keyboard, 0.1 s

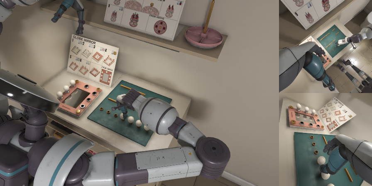R -76 927 769, 0 100 0, -34 0 94, 54, tips 22 21 153, 34 95 154, 9 95 154. L -326 429 882, -28 74 -61, -54 -65 -53, 119, tips 21 14 152, 30 -130 154, 6 -130 154. Base. Camera 1017, 2 70 71, 100 -3 0

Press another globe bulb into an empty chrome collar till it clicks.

R> f2
